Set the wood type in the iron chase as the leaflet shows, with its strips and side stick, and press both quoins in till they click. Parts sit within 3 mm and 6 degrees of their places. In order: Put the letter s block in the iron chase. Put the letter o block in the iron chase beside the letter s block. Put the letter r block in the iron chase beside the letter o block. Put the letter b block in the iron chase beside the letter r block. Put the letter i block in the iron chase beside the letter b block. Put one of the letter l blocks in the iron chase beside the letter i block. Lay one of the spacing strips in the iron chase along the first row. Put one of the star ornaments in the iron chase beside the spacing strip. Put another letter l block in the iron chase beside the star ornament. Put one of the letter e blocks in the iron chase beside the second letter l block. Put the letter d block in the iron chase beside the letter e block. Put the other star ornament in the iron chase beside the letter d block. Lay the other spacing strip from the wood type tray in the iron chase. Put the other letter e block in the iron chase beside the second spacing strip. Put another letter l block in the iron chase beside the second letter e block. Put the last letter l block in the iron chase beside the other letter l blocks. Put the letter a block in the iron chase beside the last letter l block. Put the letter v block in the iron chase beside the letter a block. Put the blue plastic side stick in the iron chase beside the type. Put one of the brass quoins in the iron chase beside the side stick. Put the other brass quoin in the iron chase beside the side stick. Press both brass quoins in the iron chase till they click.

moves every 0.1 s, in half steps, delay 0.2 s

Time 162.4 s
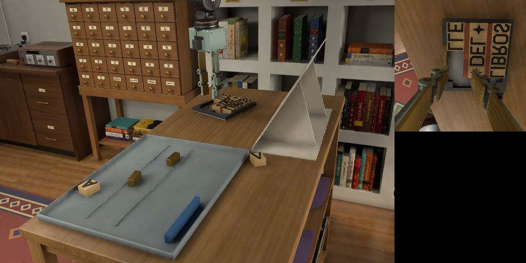C524 R503611600501600501561500421058e420457551

R427492379497532506500
R429492377497534506500
R427494379495534506500
R429496379495532506500
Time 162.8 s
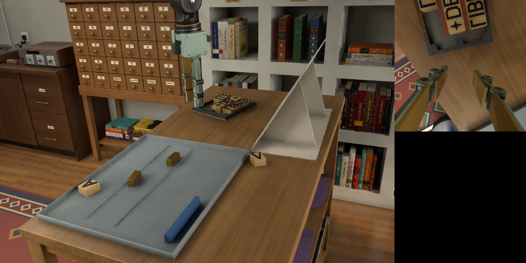C524 R487609575502600502540501408058e415438537

R429500379495532506500
R427500377495532506500
R427500377495532506500
R429500379497532506500
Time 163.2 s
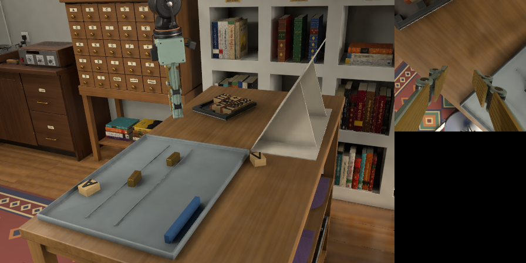C524 R472609549502600502517501401058e411425523

R429502379498532504500
R429504379496532504500
R427504379495532506500
R429504379495532506500
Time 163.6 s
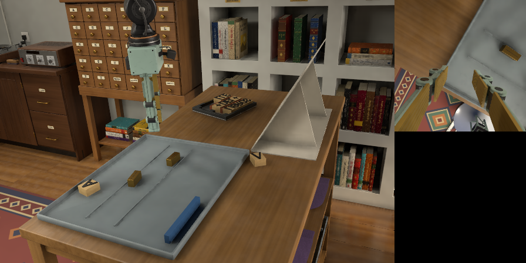C524 R459608526502600502496502400058e408417508

R429506377498534504500
R429508379498534504500
R427508379496532504500
R427506381496532504500
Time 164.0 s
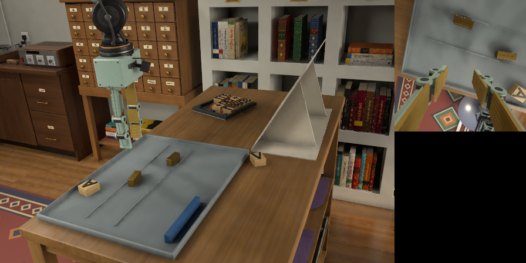C524 R442609497502600502469502405058e406412491

R434508390498530504500
R446510407498524504500
R462514434498516504500
R474516459498510504500
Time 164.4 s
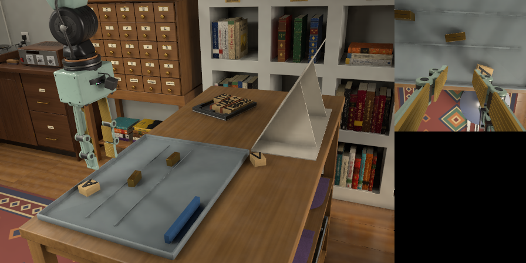C524 R426611472502600501447502415058e405410472

R486516479
R495512491500502502500
hold
hold
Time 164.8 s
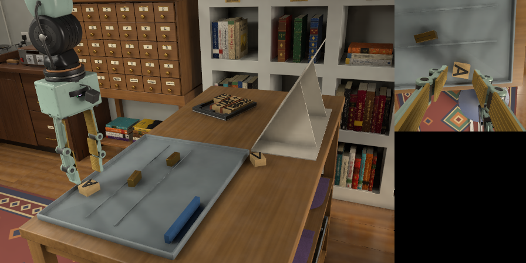C524 R420613462501600500440500420058e406411463

R502500500
hold
hold
R500512500500504500500
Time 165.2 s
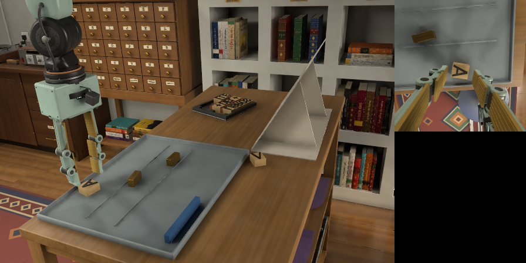C524 R420614461500600500440500420058e407412463

R500522500500506500495
R500528500
R500526500
R500518500
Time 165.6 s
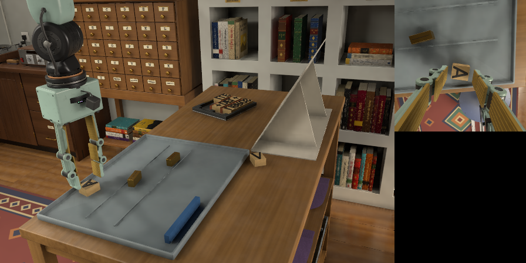C524 R420617461500600500438500422058e409414463

R500508500500500500484
R500500500
hold
hold
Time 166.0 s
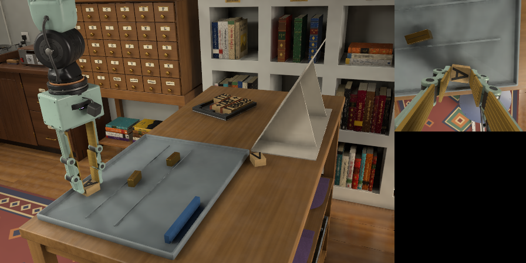C524 R420620461500600500437500422041e413418462

hold
R500498500
R500494500
R500486500
R500476500
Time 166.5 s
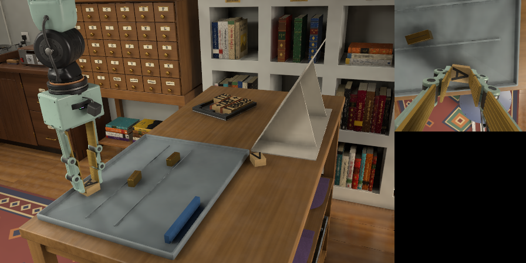C524 R420620461500600500437500422041e413418462

R498466500
R500462502
R509464515500496500500
R519472532500490500500
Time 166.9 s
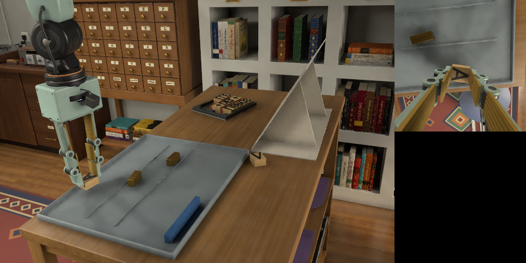C524 R420614461500600500437500422041e408413463

R537480562500482502500
R552486589500474500500
R564490608500470500500
R568492615502468498500
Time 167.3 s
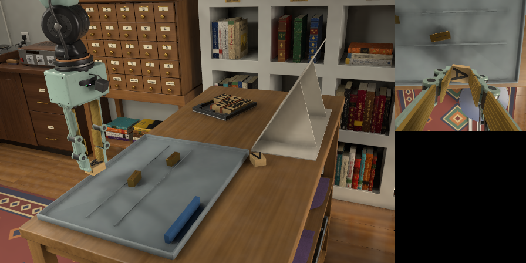C524 R426609471500600500445500416041e403408470

R567494619504466498500
R567496621506466499500
R567496619506468499500
R567498619506468499500
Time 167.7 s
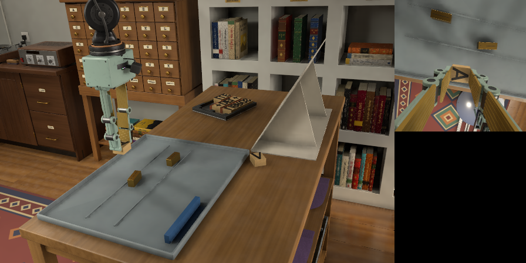C524 R438607491499600498464498407041e404410489

R567498619506466499500
R567500619504466496500
R567502619504466496500
R567502619506466497500
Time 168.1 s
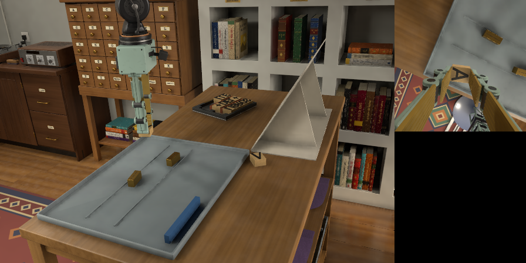C524 R452606516499600498487498401041e406414505

R568502617506468499500
R570504617506468499500
R570506617504466496500
R570506617504466496500
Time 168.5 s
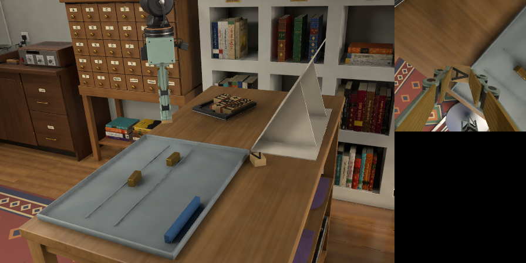C524 R468606544498600498515498401041e409422520

R568506617504466496500
R570508617504466496500
R569510619506468497500
R569510619506468497500
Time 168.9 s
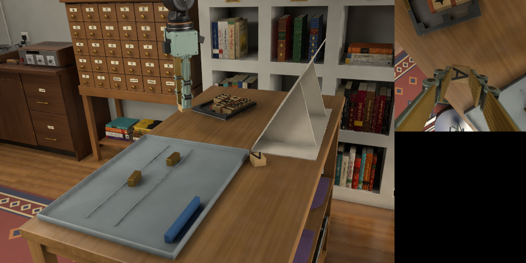C524 R482607569498600498539499408041e413433534

R570512617504466496500
R568512615505466494500
R559512600507472495500
R549514581507478495500
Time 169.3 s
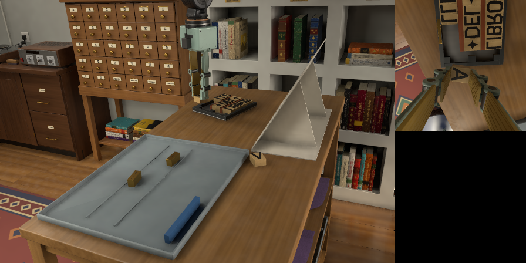C524 R496609594498600498560499420041e417449547

R533516553506484497500
R521516532504490496500
R511512513
R506508505
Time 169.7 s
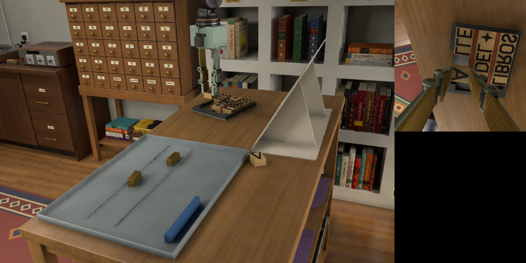C524 R505611609499600498571500430041e421464556

hold
hold
R500500500
hold
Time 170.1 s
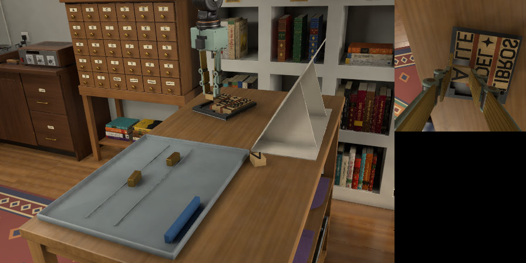C524 R506613610500600500572500431041e421466556

R500502500
R500508500
R500516500
R500518502
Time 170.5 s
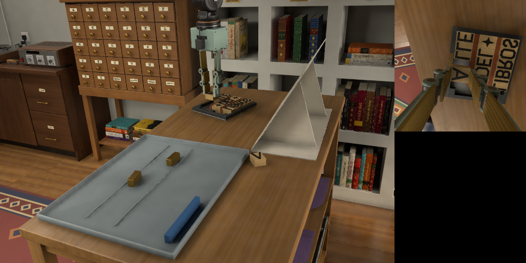C524 R506613610500600500572500430041e421466556

R502514502
R504508500
R504508500
R504508502
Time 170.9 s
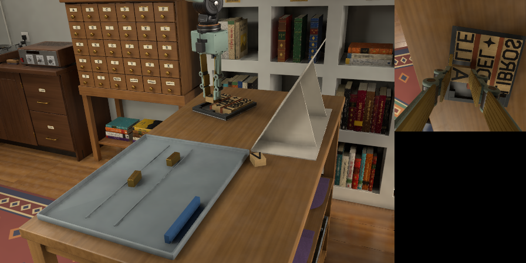C524 R506616610500600500572500430041e422468557

R504510502
R504510504
R503508506
R505506507
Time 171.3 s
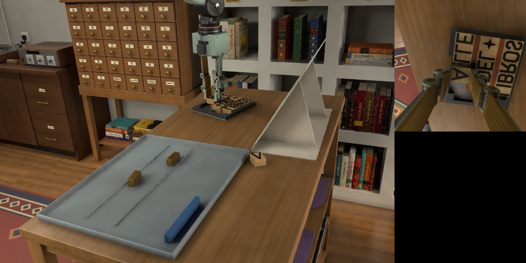C524 R507618610500600500572500430041e423470557

R506506505
R504504504
R502504502
hold
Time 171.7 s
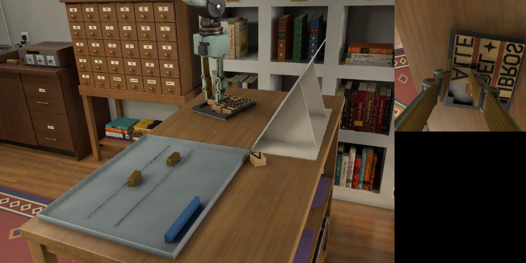C524 R508619611500600500572500430041e423472558

hold
R500500500500500500515
R500500500500500500504
hold
hold
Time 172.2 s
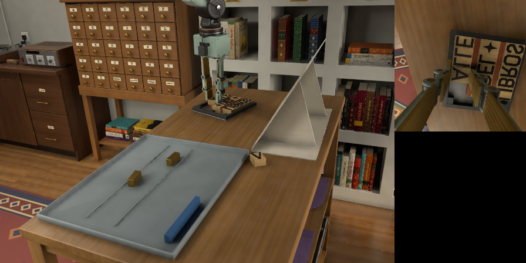C524 R508620612500600500572500430041e423473558

hold
hold
R498498500
R498484500
R500472498
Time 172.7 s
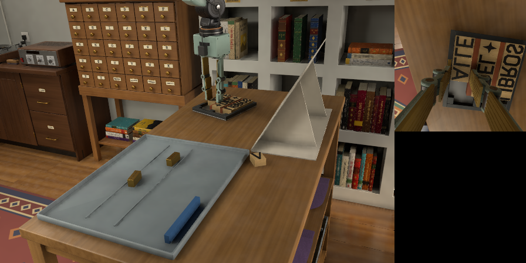C524 R508619612500600500572500431045e423472558

R499466486500502500500
R495470467500504500513
R490476435500508500500
R487482404500514502500
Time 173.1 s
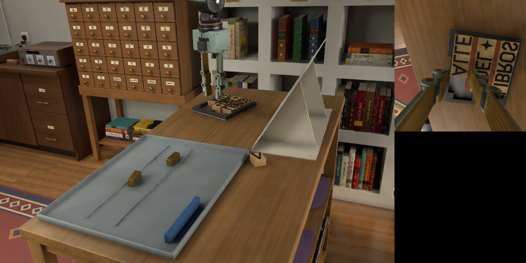C524 R508615611500600500572500430045e422469557

R489486384500516502500
R489486378500516502500
R491490379500516502500
R495492377498518502500
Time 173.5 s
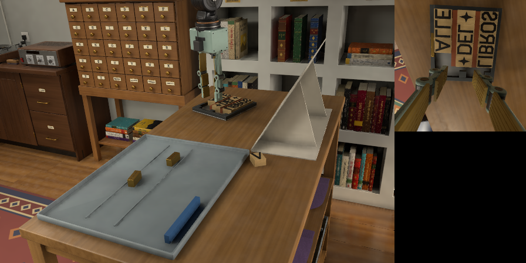C524 R505611589501600501564500423058e422456546

R501494380498518504500
R505496382498516504500
R513498383498516502500
R519500383496516502500
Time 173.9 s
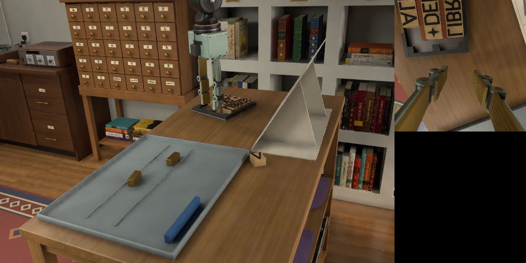C524 R505609564501600502554501416058e423445531

R527500384496516502500
R533502386496518502500
R540504389498518502500
R546504390498516500500
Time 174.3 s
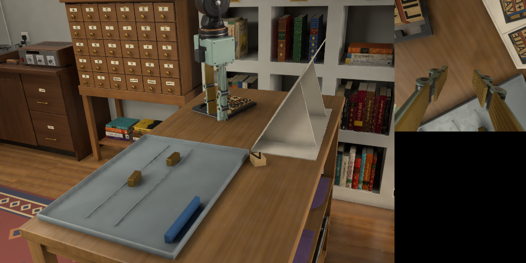C524 R509609539500600501543501410058e426442516

R550506390498516500500
R554506392498516500500
R560508393496518500500
R562510397496516498500
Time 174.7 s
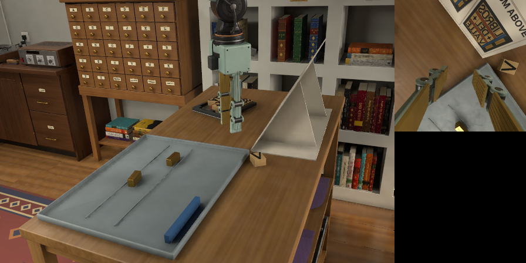C524 R519610516499600501532502405058e432445502

R554510411498514498500
R545512428498512498500
R532512453496508498500
R520514474
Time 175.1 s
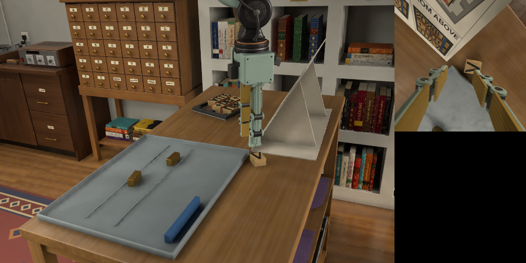C524 R531612496499600501521502402058e438454488

R509512491498502496500
R502510496
R500504500498500498500
hold
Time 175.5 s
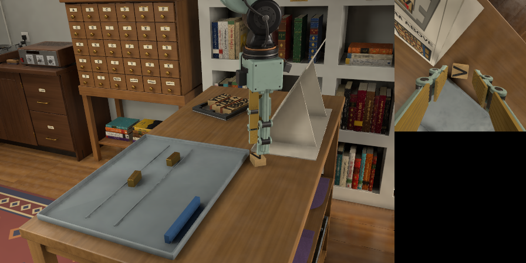C524 R535614490499600501518501402058e441459484

hold
hold
R500514502500498500500
R502526502500496500495
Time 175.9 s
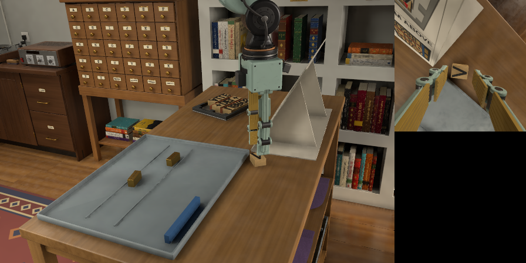C524 R535614490500600500518500402058e441458485

R502536502
R500532500
R500520500
R500508500500500500484
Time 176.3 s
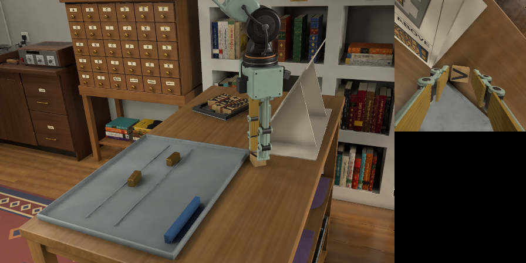C524 R535620491500600500520500402053e442462485

hold
R500500500
hold
hold
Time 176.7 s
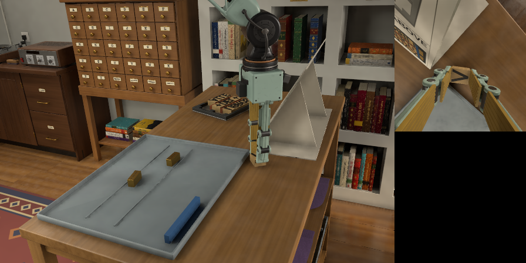C524 R535622491500600500520500402041e443463485

R500498500
R500494500
R500486500
R500476500
R500466500
R498460502
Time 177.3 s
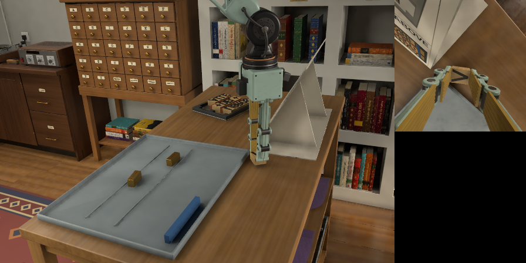C524 R535620491500600500520500402041e443462485

R493460511
R484466525
R469476551
R455480574500506500500
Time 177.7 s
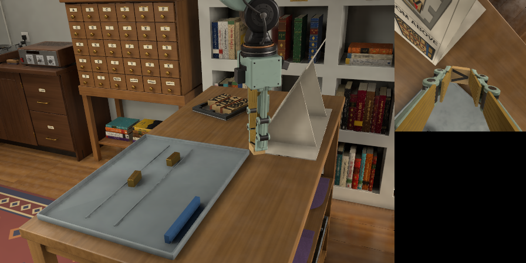C524 R534612492500600500520500402041e440457485

R448486590498530502500
R449488594500556502500
R455492594502568504500
R459492593502570502500
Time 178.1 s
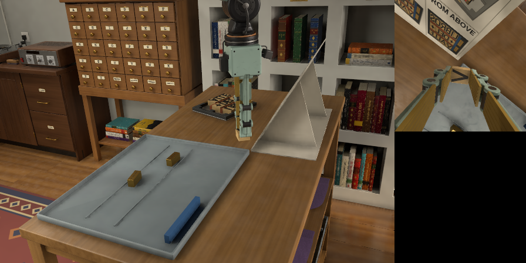C524 R524608508501600499505499400041e435448494

R461494595502570502500
R463498595502570502500
R467498595502570502500
R467498595502570502500
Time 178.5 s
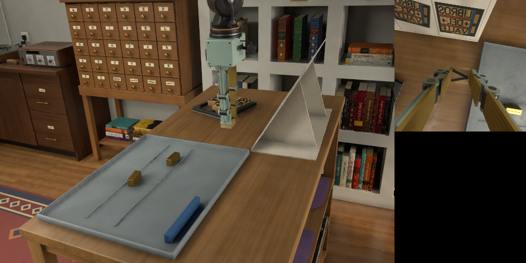C524 R517607525501600499460499408041e430444506

R469498598502570500500
R473500600502570500500
R475502600502570500500
R477504598502568500500
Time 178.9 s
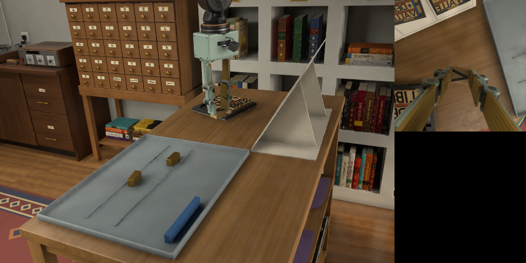C524 R509606548500600499416499446041e426443519

R479504598502568500500
R481506601502570500500
R483508601502570500500
R485508601502570498500
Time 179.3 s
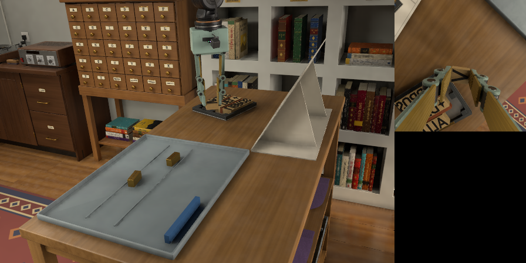C524 R504607570499600499400499495041e423446532

R485506601502570498500
R487510595502564498500
R491510581502556498500
R494512562504542498500
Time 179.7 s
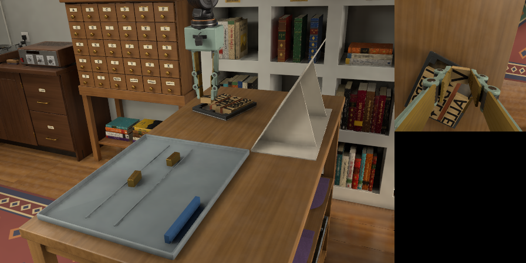C524 R501608588499600499408500540041e420451545

R496516540504528498500
R498516522504516498500
R499510508
R500506500502500500500
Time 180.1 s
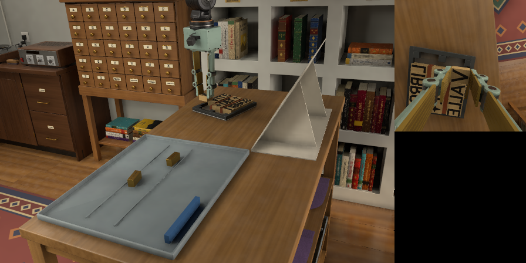C524 R499612603499600499427500569041e419457553

hold
hold
hold
R502508500
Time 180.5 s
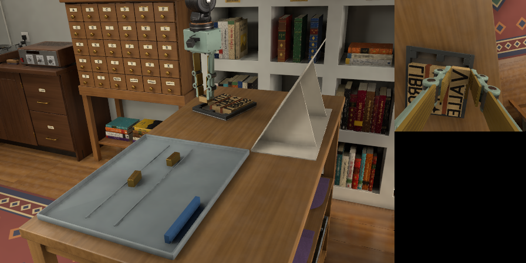C524 R499613603500600500428500569041e419458553

R502516502
R502520502
R504514502
R506508501500498498500
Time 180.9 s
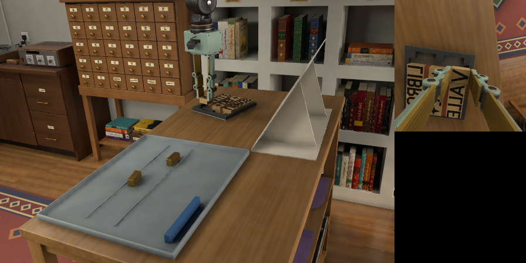C524 R499614603499600500428500569041e419459553

R506506501
R504506502
R504508504
R504510504
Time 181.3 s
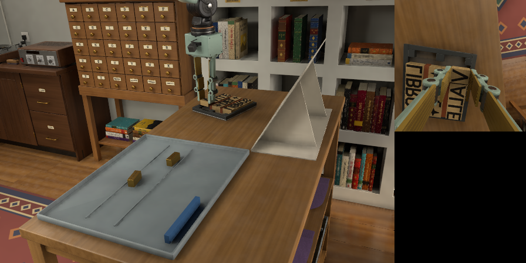C524 R500617604500600500427500569041e420461554

R503510506
R503508506
R504506504
R504504502
